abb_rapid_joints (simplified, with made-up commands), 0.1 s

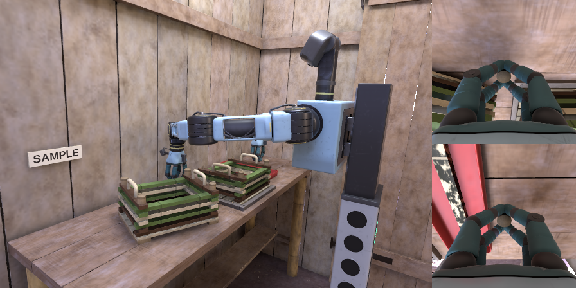R joints 76 71 -84 92 -95 83 -68, 477 -402 63, 0 0 -100, 0 -100 0, 0, tips 19 -4 131, 19 5 131, -19 5 131, -19 -5 131. L joints 84 33 -93 71 -93 82 -52, 570 191 60, 0 0 -100, -1 -100 0, 0, tips 19 5 130, 19 -5 131, -19 -6 131, -19 4 131. Torso joints 641. Base. Camera -173 1026 437, 54 -82 -19, -83 -56 4
T_ROB_R: MoveAbsJ [75.8,70.9,-83.6,92.5,-95.0,83.1,-68.2], v10, fine, tool0;
T_ROB_R: g_MoveTo 0.0;
T_ROB_R: Set_thumb [18.6,-4.4,130.6];
T_ROB_R: Set_index [18.6,5.2,131.2];
T_ROB_R: Set_middle [-18.6,5.2,130.8];
T_ROB_R: Set_ring [-18.6,-4.7,130.8];
T_ROB_L: MoveAbsJ [84.0,32.6,-92.8,71.0,-92.8,82.2,-51.6], v10, fine, tool0;
T_ROB_L: g_MoveTo 0.0;
T_ROB_L: Set_thumb [18.6,5.1,130.2];
T_ROB_L: Set_index [18.6,-4.8,130.8];
T_ROB_L: Set_middle [-18.6,-5.6,130.8];
T_ROB_L: Set_ring [-18.6,4.3,131.1];
Set_torso [640.6];
Set_base [0.0,0.0,0.0];

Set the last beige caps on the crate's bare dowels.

T_ROB_R: MoveAbsJ [79.4,66.5,-83.0,99.1,-94.5,88.0,-57.4], v300, fine, tool0;
T_ROB_R: Set_thumb [18.6,15.8,119.0];
T_ROB_R: Set_index [18.6,-25.8,110.5];
T_ROB_R: Set_middle [-18.6,-24.0,111.1];
T_ROB_R: Set_ring [-18.6,24.4,111.0];
T_ROB_L: MoveAbsJ [87.6,34.0,-91.2,75.1,-91.1,86.7,-49.3], v200, fine, tool0;
T_ROB_L: Set_thumb [18.6,-14.3,118.6];
T_ROB_L: Set_index [18.6,24.2,110.1];
T_ROB_L: Set_middle [-18.6,24.4,110.1];
T_ROB_L: Set_ring [-18.6,-26.1,109.5];
